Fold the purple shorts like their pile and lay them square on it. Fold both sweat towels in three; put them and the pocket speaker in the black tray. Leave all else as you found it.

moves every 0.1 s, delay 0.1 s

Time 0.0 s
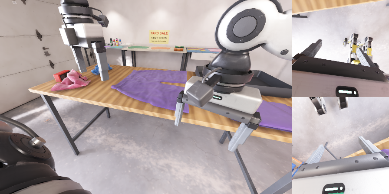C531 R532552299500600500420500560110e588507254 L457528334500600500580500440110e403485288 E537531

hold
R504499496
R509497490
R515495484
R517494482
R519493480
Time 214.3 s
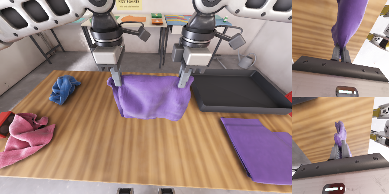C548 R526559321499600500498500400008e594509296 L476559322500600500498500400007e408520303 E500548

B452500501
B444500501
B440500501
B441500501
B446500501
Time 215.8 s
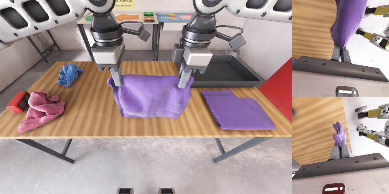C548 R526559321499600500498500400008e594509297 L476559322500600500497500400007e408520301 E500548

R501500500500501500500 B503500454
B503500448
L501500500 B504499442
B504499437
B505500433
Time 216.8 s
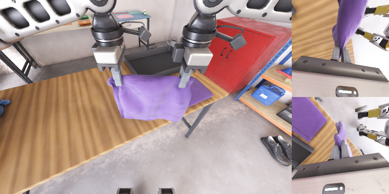C548 R527559321499600500497500400008e592509298 L476559322500600500497500400007e407520300 E500548

B506500415
B506500414
B506499414
R501499499 B506499414
B505499414
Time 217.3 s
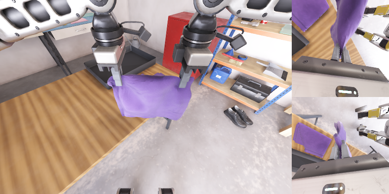C548 R527559321499600500497500400008e592509298 L476559322500600500497500400007e406520299 E500548

B505500416
B506500418
B506500420
L500500500 B505499423
B505499427
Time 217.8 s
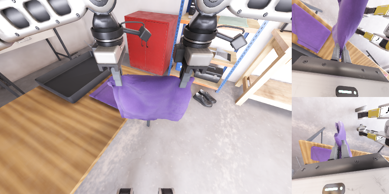C548 R527559320499600500497500400008e593509298 L476559322500600500497500400007e407520299 E500548

B505500431
B504500435
R499500500 B504500439
B504500445
B503500451
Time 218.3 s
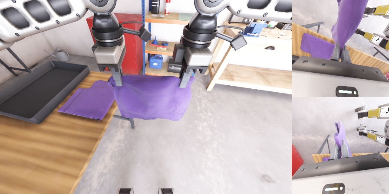C548 R527559320499600500497500400007e593509298 L476559322500600500497500400007e407520300 E500548

B503500457
R499499500 B503500463
L499499500 B502500469
B501500476
B501500483
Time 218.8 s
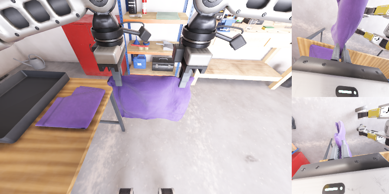C548 R526559321499600500497500400007e594509297 L476559322500600500497500400007e408520301 E500548

L499500499 B501500490
L499500500 B501500496
B506500500
B515500501
B526500500
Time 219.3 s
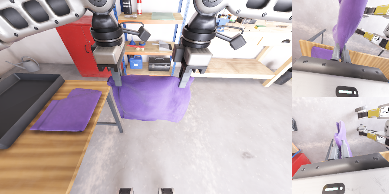C548 R526559321499600500497500400007e595509296 L476559322500600500497500400007e409520302 E500548

B535500499
B543500500
B551500500
B557500500
B563500500
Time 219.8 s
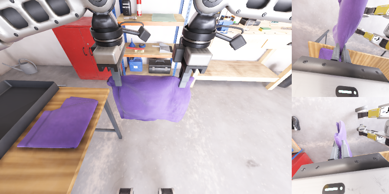C548 R526559321499600500497500400007e595509293 L476559322500600500497500400007e409520300 E500548

B566500500
B569500500
B570500500
B570500500
B568500500
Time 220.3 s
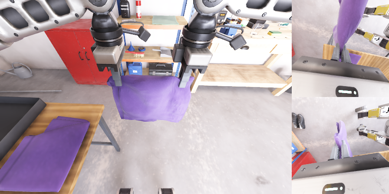C548 R526559321499600500497500400007e595509292 L476559322500600500497500400007e409520299 E500548

B565500500
B561500500
B556500500
B549500500
B541500500
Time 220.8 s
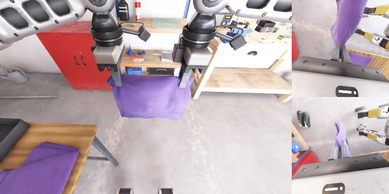C548 R526559321499600500497500400007e595509293 L476559322500600500497500400007e409520299 E500548

B533500501
B524500501
B514500500
B505500500
B500500504
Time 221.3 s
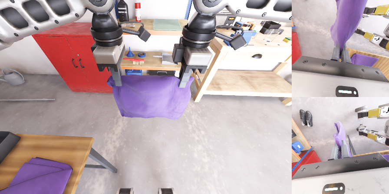C548 R526559320499600500497500400007e595509295 L476559322500600500497500400007e409520302 E500548

B500500511
R499500500 B501500518
B502500524
B503500531
B503500538
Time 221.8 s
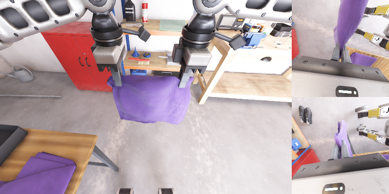C548 R526559321499600500497500400007e595509295 L476559322500600500497500400007e409520303 E500548

L499500500 B503500544
R499499501 B503500549
R499499500 B504500555
B504500560
B505500565
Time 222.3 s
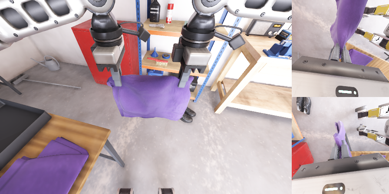C548 R526559321499600500497500400007e596509294 L476559322500600500497500400007e410520304 E500548

B505500569
R500500500500499500500 L499499500 B505501573
B505501577
B505500580
B505500582
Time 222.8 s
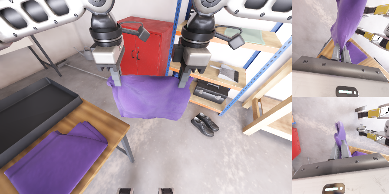C548 R526559321499600500498500400007e596509293 L476559322500600500497500400007e411520305 E500548

R500499500 B506500584
L500500499500499500500 B506501585
L499500500 B506501586
B506501587
B506500587
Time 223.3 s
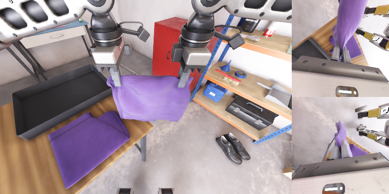C548 R526559321499600500497500400007e596509293 L475559322500600500498500400007e411520305 E500548

B505500585
B505500583
B505501582
B506501580
B505500577
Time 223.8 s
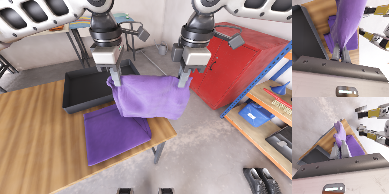C548 R526559321499600500497500400007e596509293 L475559322500600500498500400007e410520304 E500548

B505500573
L501499499 B505500569
B504500564
R500500500 B504500560
B504501555
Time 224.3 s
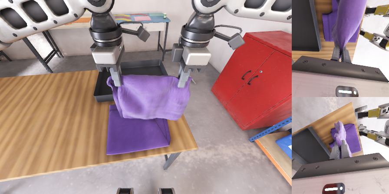C548 R526559321499600500497500400007e596509294 L476559322500600500497500400007e410520304 E500548

B503500549
R501500500 B503500543
B502500537
L501500500 B502500531
B502500524
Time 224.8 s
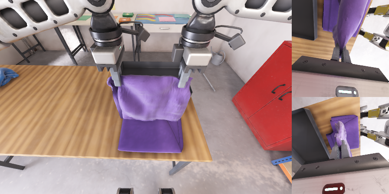C548 R526559321499600500498500400007e595509295 L476559322500600500497500400007e409520303 E500548

B502500517
R501500500 L501499500 B501500510
L501499500
R501499499
hold
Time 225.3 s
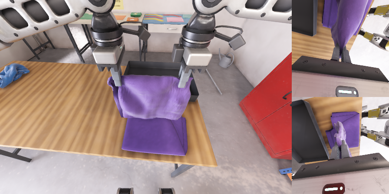C548 R526559321499600500497500400007e594509296 L476559322500600500497500400007e408520302 E500548

hold
R500500500
R501500502 L501500502
R503499507 L503499507
R505498511501501500500 L505499512501501500500
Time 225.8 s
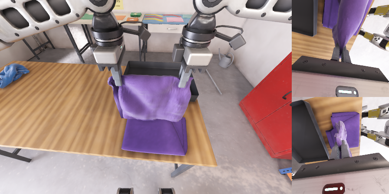C548 R527559321499600500498500400007e595509296 L476559323500600500497500400007e409520303 E500548

R506498513 L506498515
R507498515501501499500 L507498516501501500500
R507499516 L507498517501501500500
R506499517501501500500 L507499518
R507499517502501500500 L507499519502501500500
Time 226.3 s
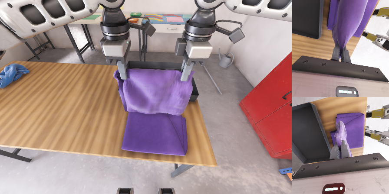C548 R530558329500600501496501400007e594510296 L480558331500600501495501400007e414520305 E500548

R507499517502501500500 L507499519
R506499516502501500500 L506499518502500499500
R505499516 L506499517502501499500
R504499515502500499500 L505499516502501500500
R504501514502500499500 L504501515502500500500
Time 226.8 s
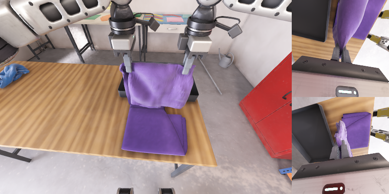C548 R533558338500600504494504400007e594511297 L483558341500600504493504400007e419519307 E500548

R503503513502501500500 L503503514503500500500
R502505512503501500500e499498500 L502505512
R502507510e499498500 L502506510502500500500
R502507508502500500500e499501501 L502507509502500500500
R502508507502500500500e501506501 L502508508503500500500
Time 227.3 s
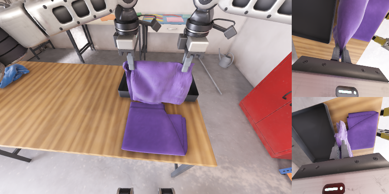C548 R535561344500600508493508401007e593511298 L484561348500600507493507401007e423520308 E500548

R502507506e501506501 L501508507
R501506505502500500500e500503501 L501507505
R500504504 L500504503501500499500
L500502501
hold
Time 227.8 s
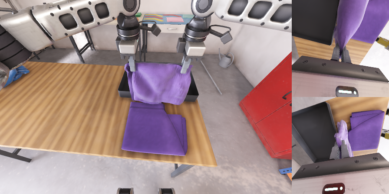C548 R535564347500599510493510401007e593513298 L485564350501599510493510401007e424522308 E500548

L500499500
hold
hold
hold
hold
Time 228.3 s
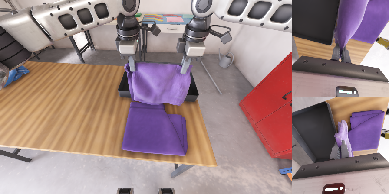C548 R535564347500599510493510401007e593513298 L485564351501599510493510401007e423522308 E500548

L500499500
hold
hold
hold
hold
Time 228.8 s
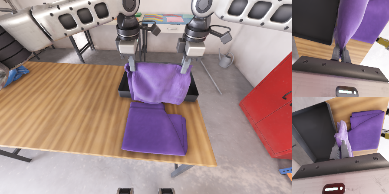C548 R535564347500599510493510401007e593513298 L485564351501599510493510401007e423522308 E500548

hold
hold
R499502498501500500500 L500501497501500500500
R499505495502500500500 L500504495502500500500
R499507493502500499500 L499506493503500500500
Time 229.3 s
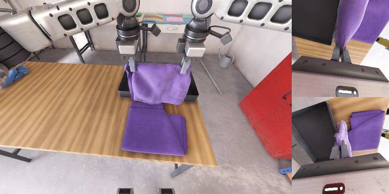C548 R535565346500599511493511401007e593513298 L485565350501599511492511401007e423522308 E500548

R499507493503500499500 L499507493503500500500
R499508492503500500500 L499509493503500500500
R500509491503500500500 L499510491503499500500
R500511491503500500500 L499510490504499500500e491501497
R499511490504500499500 L499510490504500499500
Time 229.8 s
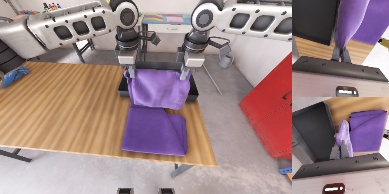C548 R534569342501599516493516402007e596515297 L484569346501599516493516402007e419524307 E500548

R499512489504500499500 L499511490504500499500
R499512489504500500500 L499513489504500500500
R499513488504499500500 L499513488504500500500
R500513488504500500500 L499513488504500499500
R499514487504500500500e505503497 L499514487504500499500
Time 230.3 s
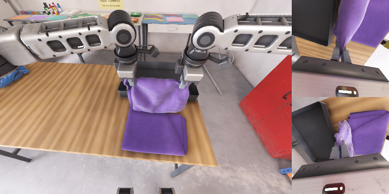C548 R534576336502597524493524403007e599517295 L484575340502597524493524403007e415526306 E500548

R499514487504500499500e504502498 L499515487504500500500
R499514487504500499500e502503499 L500514487504500500500
R500514486504500500500 L499514486504500500500
R499514486504500500500 L499513487504500499500
R499513487504500500500 L499513487504500499500
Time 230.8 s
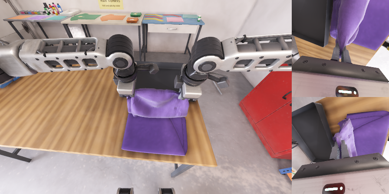C548 R534584329502595531493531405007e601520294 L484583333502595531493531405007e412530304 E500548

R499513488504500499500 L499513487504500500500
R499512487503500499500 L499512487503500500500
R499512487503500500500 L499512488503500500500
R499511489503500500500 L499511488503500500500
R500510490503500500500 L499510489503499500500
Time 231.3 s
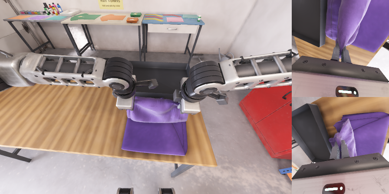C548 R533590322503593537493537407007e601523294 L483590326503593537493537407007e410534304 E500548

R499509490 L500509490503499499500
R499508491502500500500 L500508491502500499500
R499507493 L499507493502500500500
R500503496502500500500
L500501499
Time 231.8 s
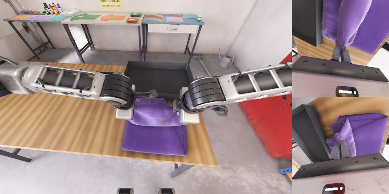C548 R533595318503592540493540409007e601527294 L483594322503591541494541409007e410537303 E500548

hold
R500500500
hold
hold
L500500500
L500501500
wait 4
R500502497 L500502497
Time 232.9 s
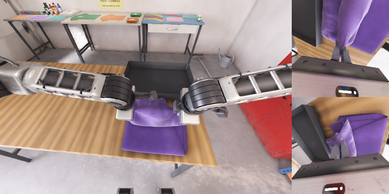C548 R533595318503591541493541409007e601527294 L483595322503591541494541409007e410538303 E500548

R500504493 L499504493
R500506490 L499505490501501500500
R499507489 L499506489
R499508487501499499500 L499508488501500500500
R499509487 L499509487
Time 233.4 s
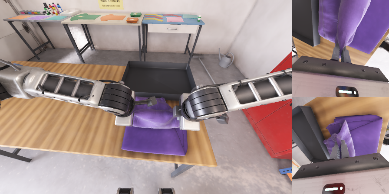C548 R533597313503591541493541409007e601529295 L483597317503591541493542409007e410539303 E500548

R499510486501500500500e496506503 L499510486501500500500
R500511486e495508502 L499510486
R500512486501500500500e495508503 L499511486502500499500
R499512486502500499500e495511505 L499512486
R499512486e493514504 L499513486502500500500
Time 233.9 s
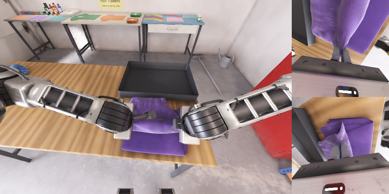C548 R532604306503590543494543410007e599533296 L482603310504590543493544410007e410544302 E500548

R499513487502500500500e494514503 L499513487
R499514489502500500500 L499513488502500500500
R499514489502500500500 L499513489502500500500
R499513490502500500500 L499513489502500500500
R500512490502500500500 L500512491503500500500
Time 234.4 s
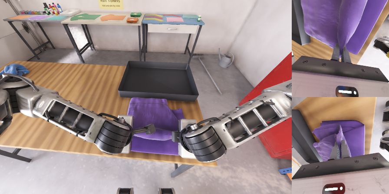C548 R532610300504589546494546411007e595540298 L482610303503589546493546412007e412550302 E500548

R500511491502500499500 L500511492
R499510493502500500500 L500511493502500499500e504506499
R500509494502500500500 L499509494502500499500
R500508495502500500500 L500508495
L500505497501500500500
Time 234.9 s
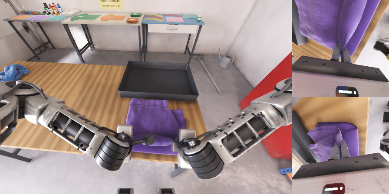C548 R532616296504587549494549413007e592547298 L481616299504587549493550413007e414554301 E500548

hold
R500500500
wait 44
L499500499499500500500
R499500499499500500500
R498501498498500500500 L499501499498500501500
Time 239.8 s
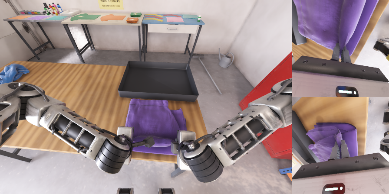C548 R531617295504587550494550413007e592548298 L481617299504587549493550413007e414555300 E500548

R498501498497500500500 L498501498497500501500
R499501499497500500500 L498501498497500500500
R499500499498500501500 L499500499498499500500
L499500499
hold
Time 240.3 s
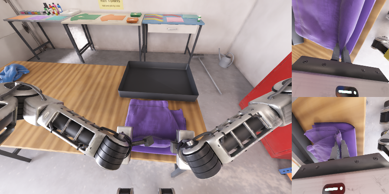C548 R531617294504589546493546411007e592548298 L481617298503589546493546411007e413555300 E500548

hold
hold
R500500500499500500505 L500500500499500500505
R500499499498500500515 L500499500498500500515
L500498500
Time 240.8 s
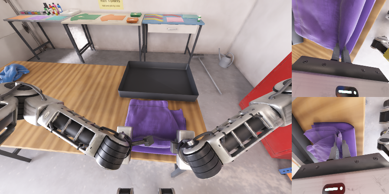C548 R531617294503589545493545411012e592548298 L480617298503589545493545411007e413555300 E500548

R500498500498500500514 L500498500498500500514
R500498500498500500500 L500497500498501500500
R500497500498500500509 L500497500498500500508
R500498499498500500500 L500498500498500500500
R500499499498500500500 L500499500
